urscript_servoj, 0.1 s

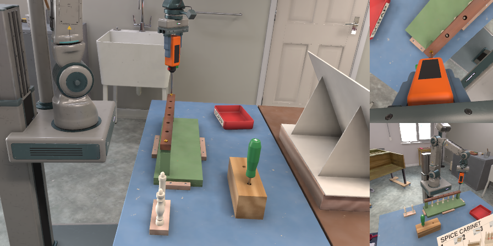R joints -23 -4 -1 116 0 67 68, 388 127 291, 1 0 -100, -72 -69 -1, 42. Torso joints 479. Base. Camera 310 -1101 563, 10 91 -41, 99 -9 5
servoj([-0.3964, -0.0653, -0.0234, 2.0246, -0.0075, 1.1744, 1.1830])
rq_move(158)
set_torso([0.479])
set_base([0.000, 0.000, 0.0000])

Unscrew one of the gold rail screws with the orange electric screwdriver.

servoj([-0.3971, -0.0538, -0.0225, 2.0368, -0.0066, 1.1564, 1.1832])
rq_move(182)
set_torso([0.478])
